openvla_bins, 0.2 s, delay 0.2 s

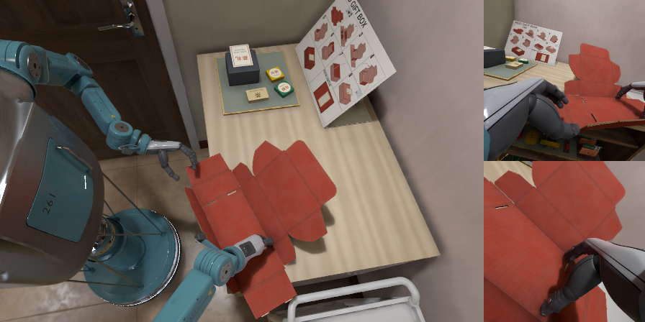R 22 265 834, 0 45 90, 87 -44 21, 96, tips 15 -12 123, 21 104 125, 4 106 126. L -182 33 900, 49 84 22, -82 53 -21, 47, tips 15 -16 124, 21 -78 125, 4 -78 125. Base. Camera 1704, 1 -45 -89

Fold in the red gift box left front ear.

127 132 134 128 127 128 255 128 128 128 128 128 128 128 128 128 128 128 128 128 128 128 126 128 128 128 128 128 128 128 128 128 128 128 128
